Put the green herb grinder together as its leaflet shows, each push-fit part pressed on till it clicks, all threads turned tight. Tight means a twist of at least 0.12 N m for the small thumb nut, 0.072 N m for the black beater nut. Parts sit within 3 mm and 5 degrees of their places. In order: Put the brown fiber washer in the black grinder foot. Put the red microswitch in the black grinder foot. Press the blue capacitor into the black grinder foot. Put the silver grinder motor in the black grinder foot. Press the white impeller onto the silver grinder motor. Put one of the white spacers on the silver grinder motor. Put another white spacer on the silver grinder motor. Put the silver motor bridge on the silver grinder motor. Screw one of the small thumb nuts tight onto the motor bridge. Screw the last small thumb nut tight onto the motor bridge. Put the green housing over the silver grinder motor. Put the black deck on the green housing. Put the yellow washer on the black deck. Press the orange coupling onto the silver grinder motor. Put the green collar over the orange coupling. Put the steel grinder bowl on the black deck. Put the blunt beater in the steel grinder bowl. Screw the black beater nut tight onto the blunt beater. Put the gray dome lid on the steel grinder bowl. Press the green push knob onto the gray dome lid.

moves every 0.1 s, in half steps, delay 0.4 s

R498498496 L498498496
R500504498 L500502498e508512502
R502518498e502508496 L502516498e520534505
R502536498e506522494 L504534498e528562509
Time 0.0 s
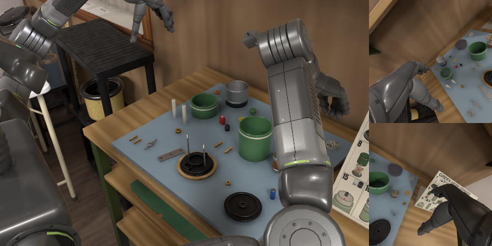C536 R553611406500600500585500553096t515488623i521606624m504606625r487607622l472604602e527602324 L470598498500600500415500447096t515512623i521394624m504394625r487393622l472396602e387596492

R502550498500500502500e508532490 L504548498500500502500e529572513
R502546500e510534494 L502546498e523566511
R500544498e512538497 L500544498e522564509
R498548496e514546499 L498546498e523570511
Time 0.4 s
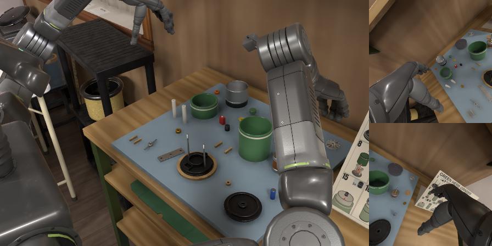C536 R553615406500600500585500553096t515488623i521606624m504606625r487607622l472604602e527604324 L470602498500600500415500447096t515512623i521394624m504394625r487393622l472396602e389603493

R498546496e514548501 L498546498e525570511
R500542498e514544503 L500542498e524564509
R500534498e512538503 L500536496e522554509
R498534496e514538503 L498534496e522554509
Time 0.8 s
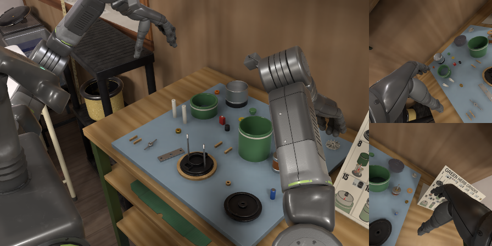C536 R554626407499600500585501553096t515488623i521606624m504606625r487607622l472604602e530612323 L471612498499600499415499447096t515512623i521394624m504394625r487393622l472396602e394617495

R496538496e516542503 L496536496e527560511
R496536496e516544503 L496534496e531562512
R496522496e514538507 L496524496e528548509
R494502496500500498500 L494504494500500498500e516520505
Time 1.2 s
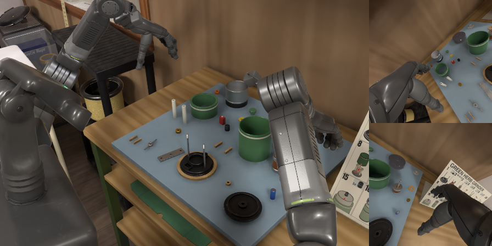C536 R554633407499600500585501553096t515488623i521606624m504606625r487607622l472604602e532619323 L471620498499600499415499447096t515512623i521394624m504394625r487393622l472396602e397626497

R494492496
hold
hold
hold
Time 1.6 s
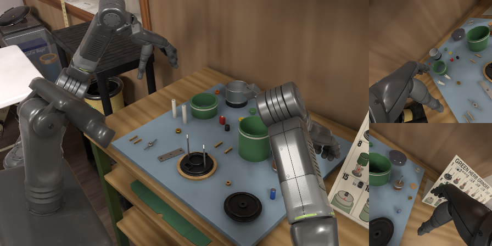C536 R554640407499600500585501553096t515488623i521606624m504606625r487607622l472604602e535628323 L470627498500600499415499447096t515512623i521394624m504394625r487393622l472396602e403638499

hold
B502501503
B507506516
L498498498 B515514534
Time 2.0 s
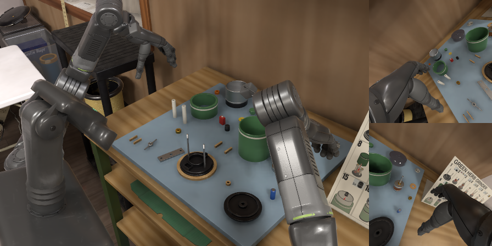C536 R553639406500600500585500553096t515488623i521606624m504606625r487607622l472604602e535628323 L470626497500600500415500447096t515512623i521394624m504394625r487393622l472396602e403638499

R498500506500500500500 L498502506500500500500 B522520548
R498502510 B524522551
B521519544
B513511527
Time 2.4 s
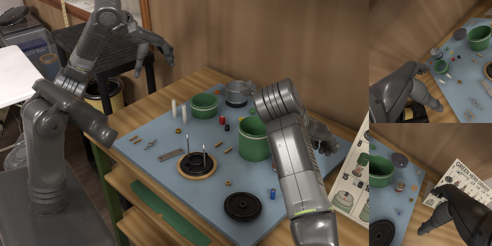C536 R553639412500600500583500555096t515488623i521606624m504606625r487607622l472604602e536628327 L467625500500600500417500445096t515512623i521394624m504394625r487393622l472396602e401638500

hold
hold
hold
hold
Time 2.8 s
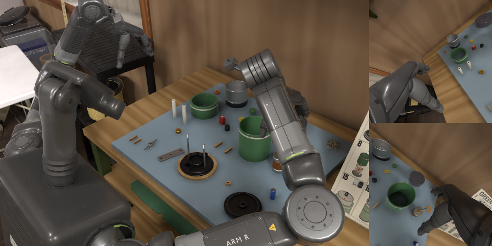C536 R547640447500600499575501567096t515488623i521606624m504606625r487607622l472604602e543628360 L449627523500600499425499433096t515512623i521394624m504394625r487393622l472396602e382638511

hold
hold
hold
hold
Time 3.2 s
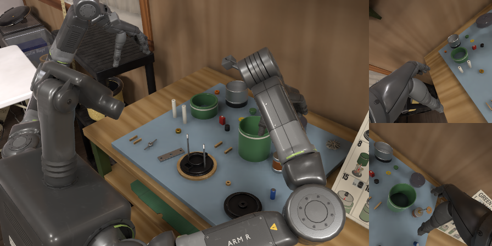C536 R547639444500600500575500566096t515488623i521606624m504606625r487607622l472604602e543628359 L449626519500600500425500434096t515512623i521394624m504394625r487393622l472396602e383638510

hold
hold
hold
Ri499500500m500495500r500499500
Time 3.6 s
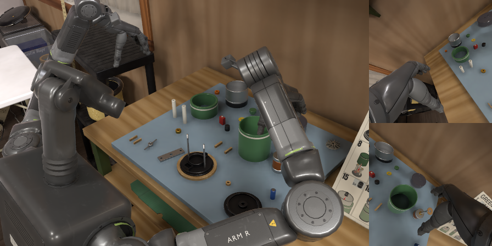C536 R547639445500600500575500566096t515488623i521606624m504606625r487607622l472604602e543628360 L449626521500600500425500433096t515512623i521394624m504394625r487393622l472396602e382638511

Ri497500500m500471496r500482501l500495503
Ri496500500m501447477r501452490l503467506
Ri495500500m502449460r502439461l507440489
Rm502471456r502458450l507444459
Rl502473455
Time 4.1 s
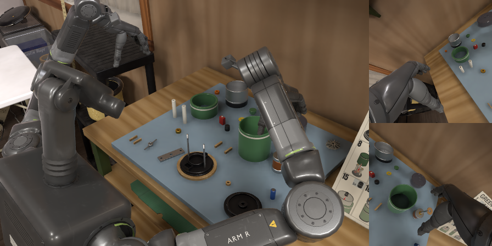C536 R547639445500600500575500566096t515488623i520606624m504602625r487605622l472604602e543628360 L449626521500600500425500433096t515512623i521394624m504394625r487393622l472396602e382638511

Rm500499490r501498482l501496474
Rm500499497l500501491
Rr500500498l501500498
Rr500500498l501500498
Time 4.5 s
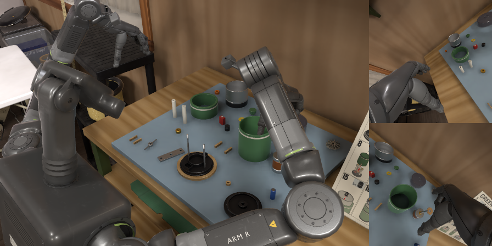C536 R547639445500600500575500566072t515488623i515605624m506545586r489542585l478542589e543628360 L449626521500600500425500433096t515512623i521394624m504394625r487393622l472396602e382638511

Rl500500498
hold
hold
Rl500501499
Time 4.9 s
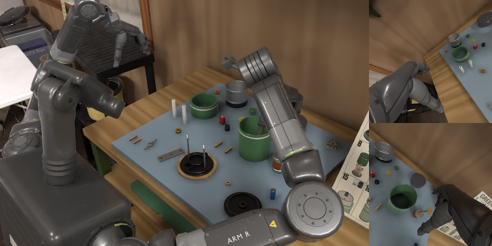C536 R547639445500600500575500566071t515488623i515605624m506543574r490540567l479538561e543628360 L449626521500600500425500433096t515512623i521394624m504394625r487393622l472396602e382638511

hold
R504502496t500505502i500489502
R514508493t500511502i500483500
R525518489t500511501i500485496
R533526486t500511500i500489489
R539532486t500509495i501489484
R547538484t500510489i501491488
R549544482t500511483i500497494
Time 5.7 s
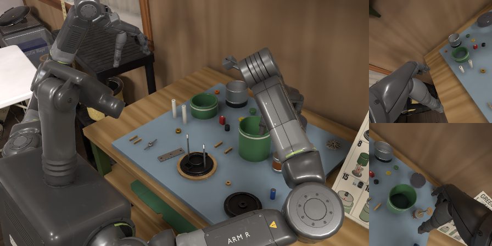C536 R548640445500600500575500566060t515493624i515594625m506543574r490540566l478539559e544629359 L449626521500600500425500433096t515512623i521394624m504394625r487393622l472396602e382638511

R551548482t500510487i500499499
R551550482t499509498i501492498m500500499r500501499
R549550482t500499500i500499500m500501500
R545554484t500502498i500497499
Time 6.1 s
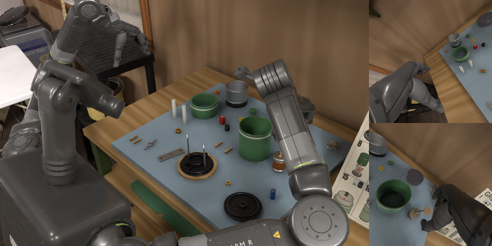C536 R557648442500600500575500566035t516510617i516577608m506543574r490540566l478539559e545634353 L449626521500600500425500433096t515512623i521394624m504394625r487393622l472396602e382638511

R539556486t501511494i501491497m500500498r500500498l501500498
R529556489t501501497i500502500m500499500r500500501l501500500
R520552493m500500501
R510546494t500494501r500500501
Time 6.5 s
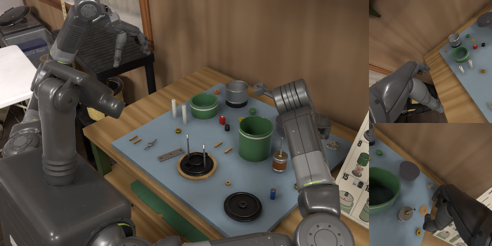C536 R566657439500600500575500566025t515518610i517572607m506543574r490540566l478539559e546639349 L449626520500600500425500433096t515512623i521394624m504394625r487393622l472396602e382638511

R502538496
R498528498
R498520498
R500510498
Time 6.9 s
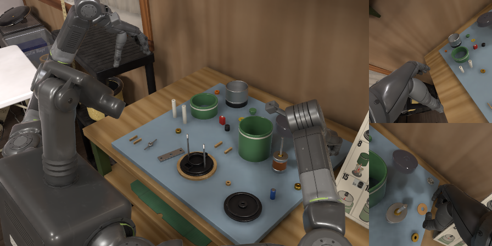C536 R573669437500600500575500566023t517520606i517573607m506543574r490540566l479539559e547645346 L449626520500600500425500433096t515512623i521394624m504394625r487393622l472396602e382638511

R500504498500498500500
hold
hold
hold
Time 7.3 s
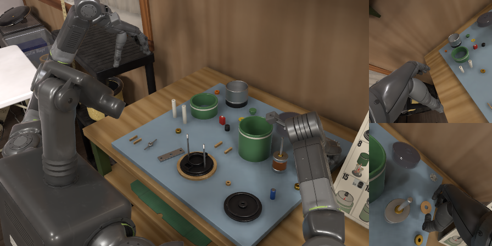C536 R573675437500600500575500566026t516518607i516575607m506544574r490540566l479539559e547648344 L449626520500600500425500433096t515512623i521394624m504394625r487393622l472396602e382638511

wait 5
R498496498
hold
R498496498
R498496498
hold
hold
R498500500
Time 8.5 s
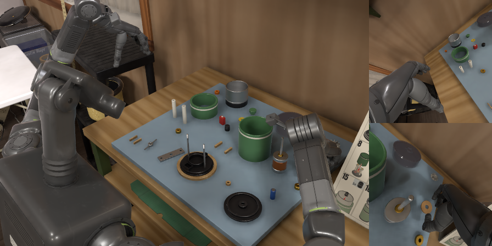C536 R573676437500600500574500567026t516518607i516575607m506544574r490540566l479539559e547648344 L449626520500600500425500433096t515512623i521394624m504394625r487393622l472396602e382638511

R498504502
R498508502
R498510500
R498510498
R498510498
R500506498
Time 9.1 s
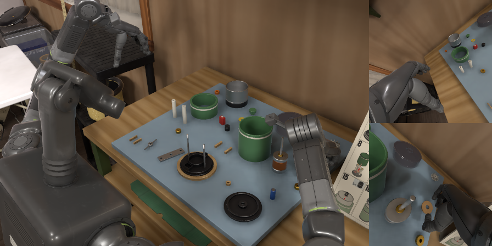C536 R573677437500600500574500567026t516518607i516575607m506544574r490540566l479539559e547648344 L449626520500600500425500433096t515512623i521394624m504394625r487393622l472396602e382638511

R500504498
R500504498
R498504498
R498502498
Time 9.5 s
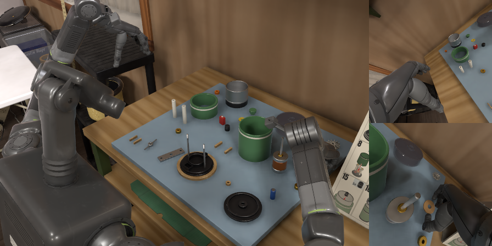C536 R573679438500600500574500567026t516518607i516575607m506544574r490540566l479539559e547649344 L449626520500600500425500433096t515512623i521394624m504394625r487393622l472396602e382638511

R498502498
hold
hold
Rt500503500i500498501
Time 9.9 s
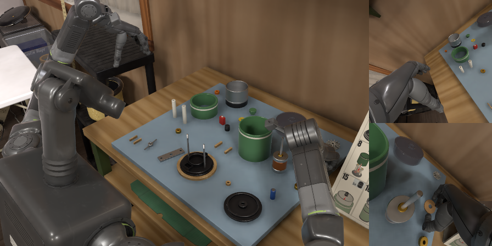C536 R573680437500600500574500567026t516518607i516575607m506544574r490540566l479539559e547650344 L449626520500600500425500433096t515512623i521394624m504394625r487393622l472396602e382638511

Rt500505500i500496501
R500502498i500495501
R498502498500500500500t501503500i501495500
Ri501495500
Rt500496500i500499500
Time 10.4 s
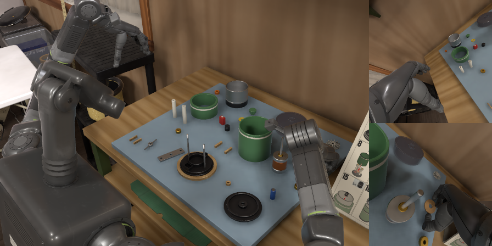C536 R573680438500600500574500567025t516520607i516575607m506544574r490540566l479539559e547650344 L449626520500600500425500433096t515512623i521394624m504394625r487393622l472396602e382638511

Rt499499499i500498499m500500499r500500499
R498500498t500501499i501497499m500500497r500500497l500500498
Rt501504499i501495499
Rm500500497r500500497l500500497
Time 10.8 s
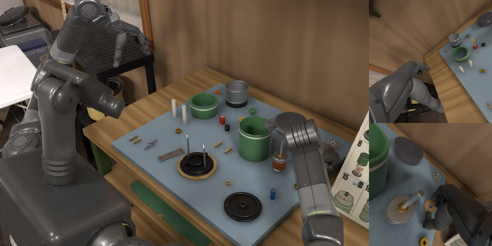C536 R573680438500600500574500567021t517522607i517571608m506544574r490540566l479539559e547650344 L449626520500600500425500433096t515512623i521394624m504394625r487393622l472396602e382638511

Rm500500497r500500497
Rt500503499m500500497l500501498
Rm500500497r500501498l500501498
R500500498
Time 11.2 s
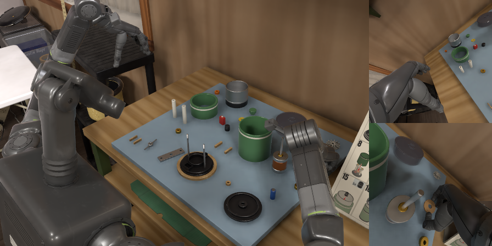C536 R573680438500600500574500567020t517522606i517570607m506544571r490540563l479539557e547650344 L449626520500600500425500433096t515512623i521394624m504394625r487393622l472396602e383638511

R500496498
R500494498t500504499i501494499m500500499r499501498l500500499
R500488498m500500498l500501498
R498482498t500502499i500496499m500500497r500501498
R498476498t500501499i500497498m500500499
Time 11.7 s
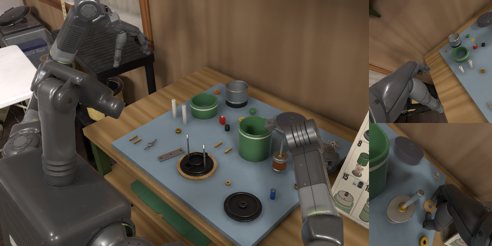C536 R573680437500600500574500567020t517522606i517571607m506544567r490541560l479540554e547650344 L449626520500600500425500433096t515512623i521394624m504394625r487393622l472396602e383638511

R498472500m500500501r500500501l501499501
R498456500500498500500
R496428500500494500500
R484404499500488500500
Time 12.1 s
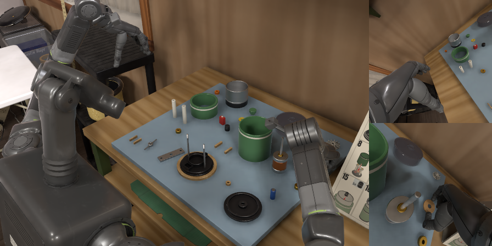C536 R573679437500600500574500567020t517522607i517570608m506544565r490542558l478541553e547649344 L449626521500600500425500433096t515512623i521394624m504394625r487393622l472396602e383638511

R466396502500482500500
R446406505500478500500
R426418508500476500500
R409436512500476500500
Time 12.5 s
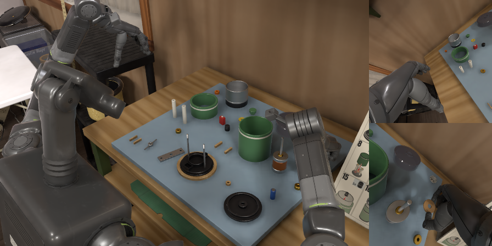C536 R572668438500600500572500569020t517522606i517570607m506544566r490542559l479540554e547643346 L449626520500600500425500433096t515512623i521394624m504394625r487393622l472396602e382638511

R397452513500476500500
R391468515500476500500
R389480515500478500500
R387492515500478502500i500497499
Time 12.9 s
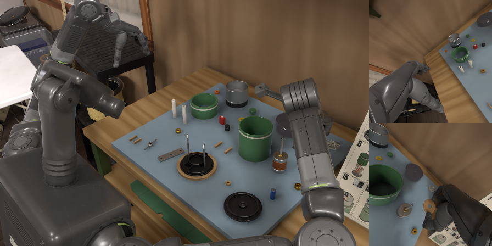C536 R563651439500600500563500578020t517522606i517570607m506544566r490542559l479540554e546637348 L449626520500600500425500433096t515512623i521394624m504394625r487393622l472396602e382638511

R389500515500480502500t499502499
R389508515500480500500i501496499m500500499r500500499
R387514515500478500500l500501499
R391522513500476502500t500503499
